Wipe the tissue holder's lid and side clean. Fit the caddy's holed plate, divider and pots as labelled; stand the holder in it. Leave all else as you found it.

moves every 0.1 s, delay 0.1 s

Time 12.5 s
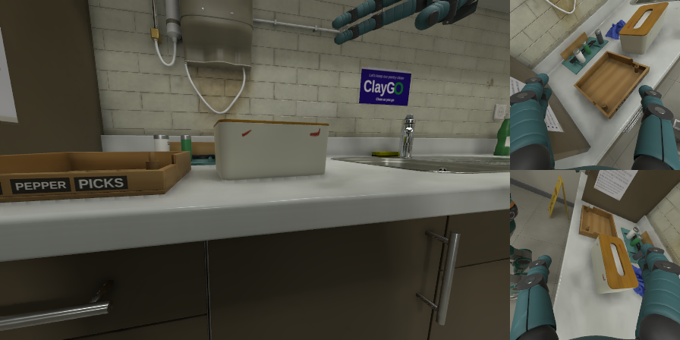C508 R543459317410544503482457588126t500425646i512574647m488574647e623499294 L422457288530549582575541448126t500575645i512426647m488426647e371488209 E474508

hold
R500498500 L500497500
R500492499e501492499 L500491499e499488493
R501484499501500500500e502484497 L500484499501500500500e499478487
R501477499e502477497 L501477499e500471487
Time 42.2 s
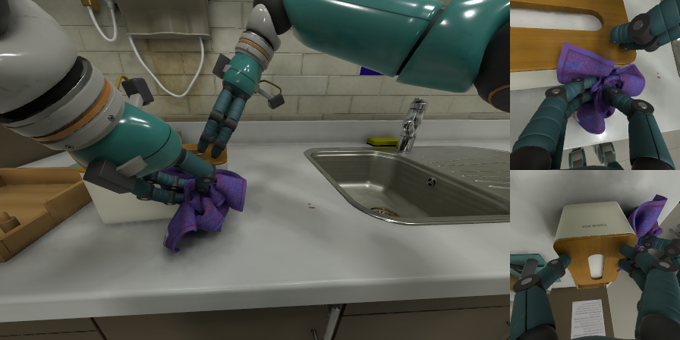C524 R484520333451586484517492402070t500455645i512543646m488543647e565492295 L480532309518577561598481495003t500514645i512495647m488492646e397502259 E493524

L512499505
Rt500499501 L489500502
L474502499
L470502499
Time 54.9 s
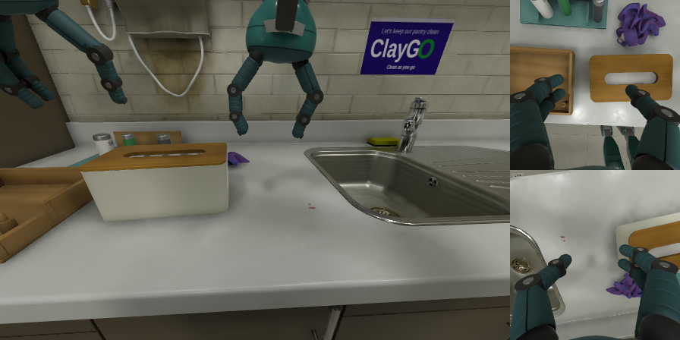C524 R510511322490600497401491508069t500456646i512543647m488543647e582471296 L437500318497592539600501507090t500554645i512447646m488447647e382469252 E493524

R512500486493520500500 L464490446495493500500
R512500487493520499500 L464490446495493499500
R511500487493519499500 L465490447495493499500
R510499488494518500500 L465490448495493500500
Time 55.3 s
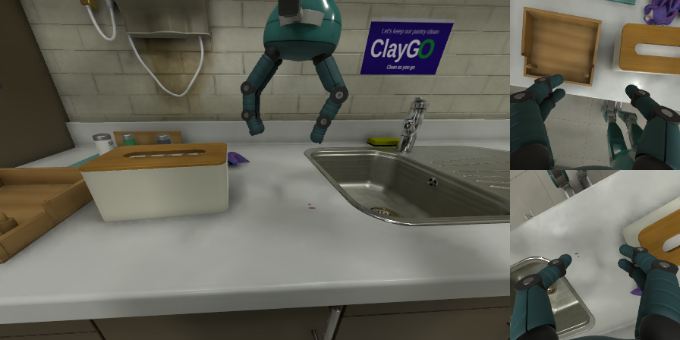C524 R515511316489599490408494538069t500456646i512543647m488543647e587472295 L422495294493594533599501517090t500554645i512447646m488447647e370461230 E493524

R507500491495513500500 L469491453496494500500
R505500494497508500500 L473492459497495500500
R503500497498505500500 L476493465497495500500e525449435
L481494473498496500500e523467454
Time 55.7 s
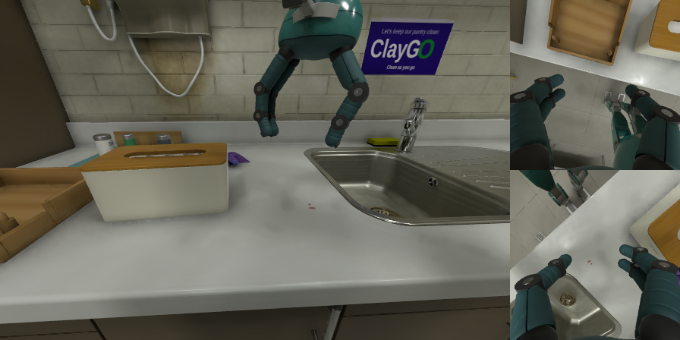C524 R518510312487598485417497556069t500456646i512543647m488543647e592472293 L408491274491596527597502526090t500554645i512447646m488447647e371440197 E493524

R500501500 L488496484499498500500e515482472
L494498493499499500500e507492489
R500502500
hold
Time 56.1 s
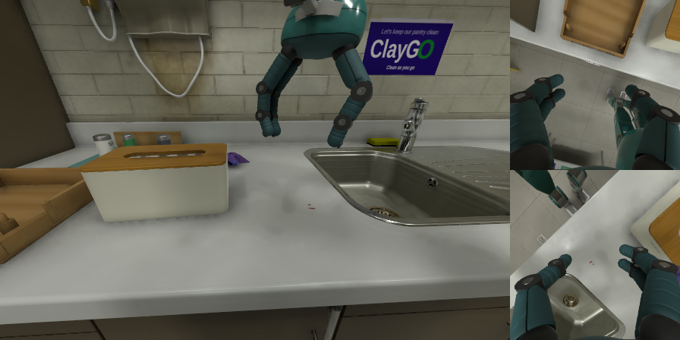C524 R518510312487598485418498557069t500456646i512543647m488543647e592472293 L403490266490596525596502529090t500554645i512447646m488447647e378431183 E493524

hold
hold
hold
L499500499
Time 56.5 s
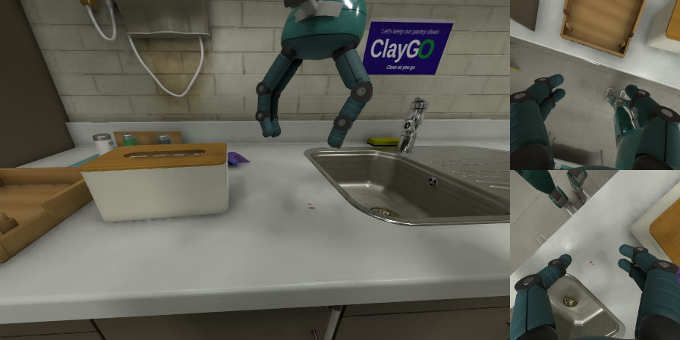C524 R518510312487598485418498557069t500456646i512543647m488543647e592472293 L403490266490596524596502530090t500554645i512447646m488447647e378431183 E493524

hold
hold
L501500500
hold
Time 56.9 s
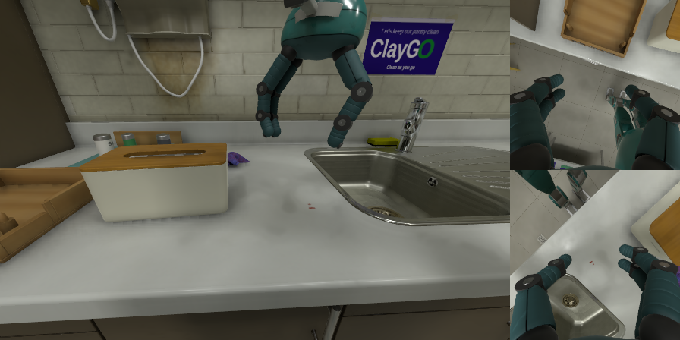C524 R518510312487598485418498557069t500456646i512543647m488543647e592472293 L403489266490596524595502530090t500554645i512447646m488447647e378430183 E493524

Rt500499500 L500500500
Rt500492500i500508500m500508500
Rt500472498i500527498m500527498
Rt500455489i500542492m500542492
Rt500454481i500548483m500548483
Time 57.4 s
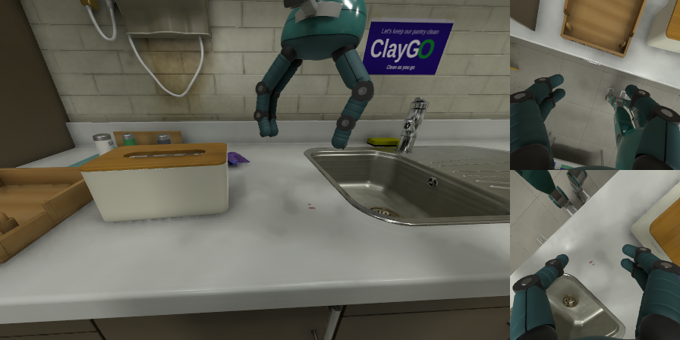C524 R518510312487598484418498557089t500446646i512552647m488552647e592472293 L403489265490596524596502530090t500554645i512447646m488447647e378430183 E493524

Rt500468482i500534483m500535483
Ri500519488
hold
Rt500494494
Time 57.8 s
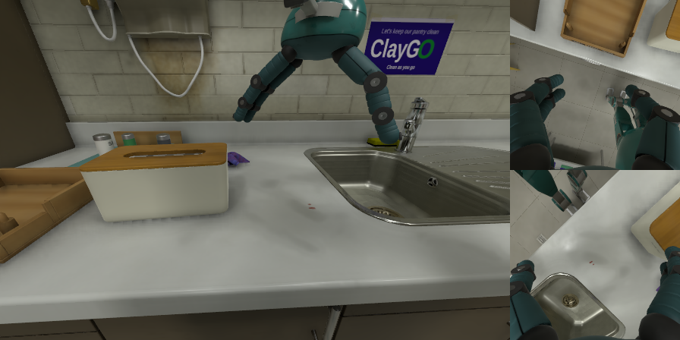C524 R518510312487598484418498557126t500404631i512599631m488600631e592472293 L403489266490596524595502530090t500554645i512447646m488447647e378430183 E493524

hold
B502502503
B505506508
B509511515
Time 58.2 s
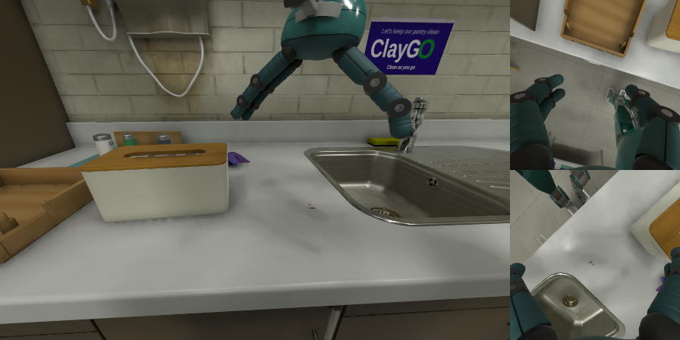C524 R518510312487598485418498557126t500398626i512602629m488602629e592473293 L403489265490596524595502530090t500554645i512447646m488447647e378430183 E493524

B513515521
B517520527
B520524532
B523527538
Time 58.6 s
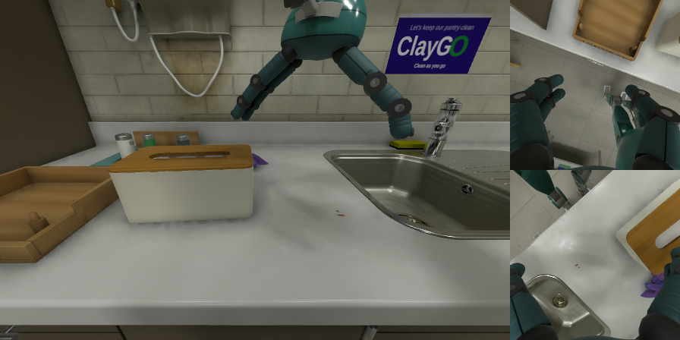C524 R518510312486598485418498557126t500398626i512602629m488602629e592473293 L403489265490596524595502530090t500554645i512447646m488447647e378430183 E493524

B525530542
B527534546
B529536549
B530538551
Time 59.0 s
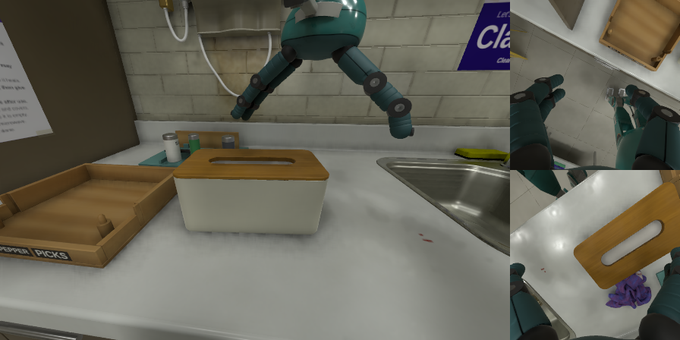C524 R518510312487598484418498557126t500398626i512602629m488602629e592472293 L403489265490596524595502530090t500554645i512447646m488447647e378430183 E493524

B531539553
B532539554
B532539554
B531539553
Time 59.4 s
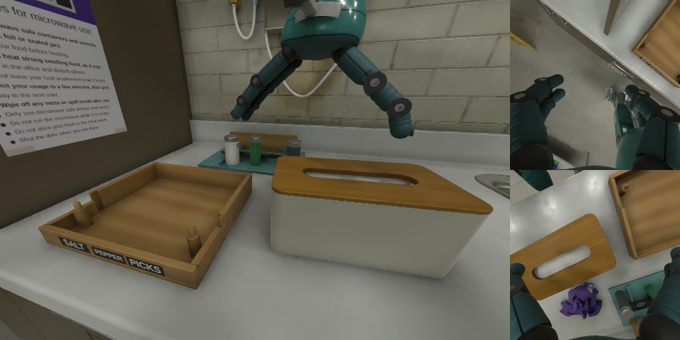C524 R518510312487598484418498557126t500398626i512602629m488602629e592472293 L403489265490596524595502530090t500554645i512447646m488447647e378430183 E493524

B530538551
B529536549
B528534546
B525531542
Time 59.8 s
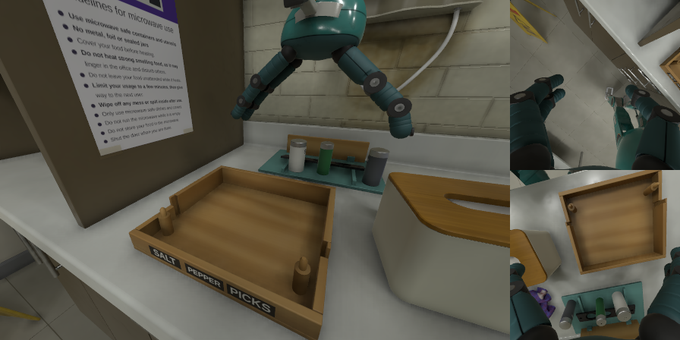C524 R518510312487598484418498557126t500398626i512602629m488602629e592472293 L403490266490596524596502530090t500554645i512447646m488447647e379430183 E493524

B523527538
B520524533
B517520528
B513516522
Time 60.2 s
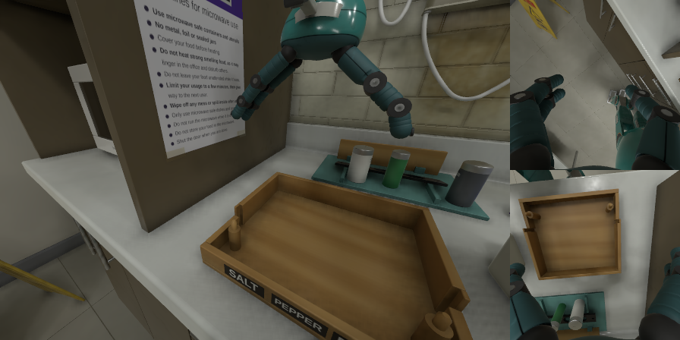C524 R518510312487598484418498557126t500398626i512602629m488602629e592472293 L403490266490596524596502530090t500554645i512447646m488447647e379430183 E493524

B509511516
B505506509
hold
hold
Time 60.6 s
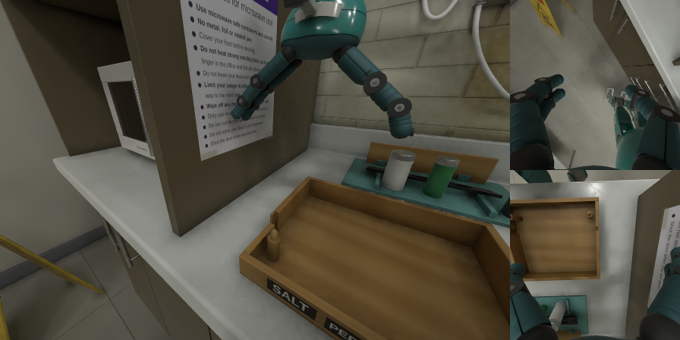C524 R518510312487598484418498557126t500398626i512602629m488602629e592472293 L403490266490597524596502530090t500554645i512447646m488447647e379430183 E493524

hold
hold
hold
E495500
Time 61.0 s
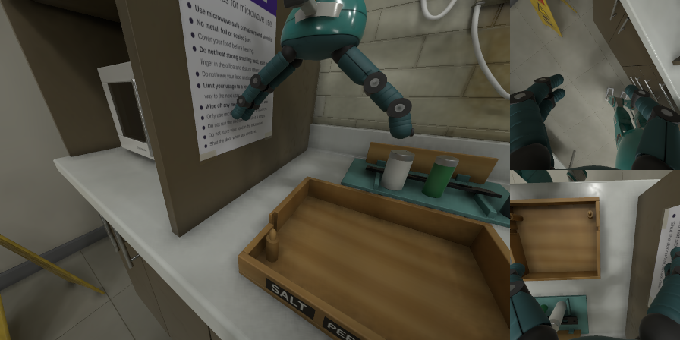C524 R518510312487598484418498557126t500398626i512602629m488602629e592473293 L403489265490596524595502530090t500554645i512447646m488447647e378430183 E493524

E476500
E445500
E418500
E406500
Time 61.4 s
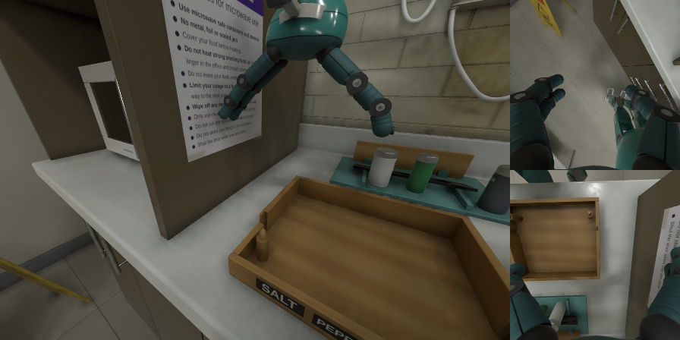C524 R511510313488598483413498550126t500398626i512602629m488602629e586472301 L400489257488596523593502538090t500554645i512447646m488447647e383430172 E488524

E418500
E447500
hold
hold
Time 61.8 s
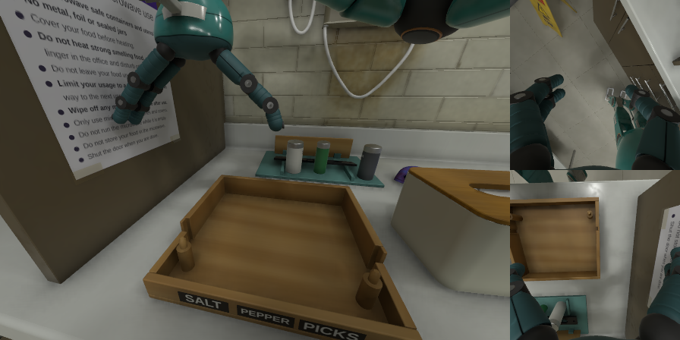C524 R482510311494598480401498517126t500398626i512602629m488602629e557472325 L397489220481596518574502567090t500554645i512447646m488447647e410430134 E468524

hold
hold
hold
hold
R504501505t500505505i500494504m500495504
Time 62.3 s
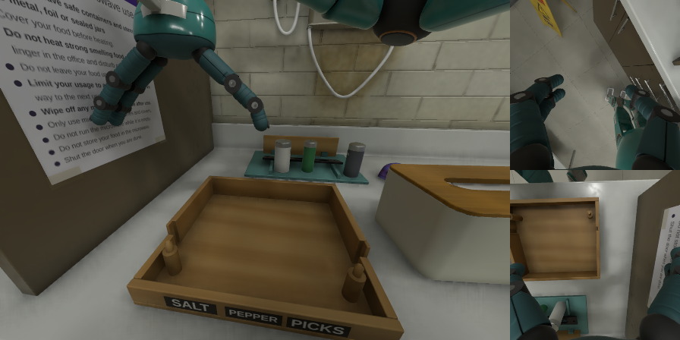C524 R479510310495598480401498514126t500398626i512602629m488602629e553472327 L397489216480596517572502570090t500554645i512447646m488447647e413430131 E466524

R508502512t500512510i500487508m500487508
R515503523t500512510i500487508
R521504531500501500500t500506505i500495503m500490506
R524505535t500504503i500496502m500497501
